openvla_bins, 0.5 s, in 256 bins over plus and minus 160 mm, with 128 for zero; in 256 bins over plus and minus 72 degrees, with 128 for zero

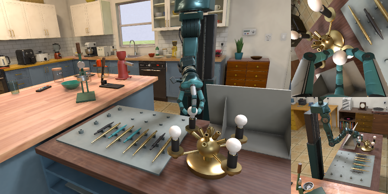R 195 55 775, 1 98 -20, 9 19 98, 40, tips 0 -27 152, 25 15 153, -25 14 153. Base. Camera 481, -6 -95 -31

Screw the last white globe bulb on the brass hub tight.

128 129 128 125 79 111 92 128 123 128 133 130 128 124 131 128 128 128 128
